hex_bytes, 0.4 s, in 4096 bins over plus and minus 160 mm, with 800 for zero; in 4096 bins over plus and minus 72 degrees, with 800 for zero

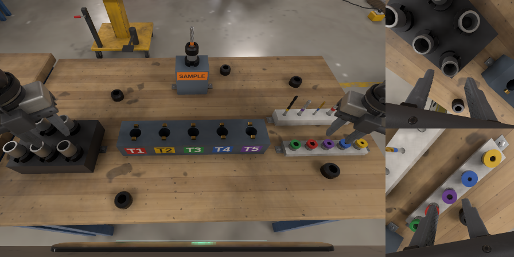R 392 431 257, 0 100 0, 87 0 -50, 37. L -317 363 215, 0 100 0, 86 0 51, 48. Base. Head 0 57. Camera 517, 0 84 54, 100 0 0

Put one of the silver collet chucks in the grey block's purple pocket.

80B7FA9EA805808801A93804801A7B800800800907800800800800800
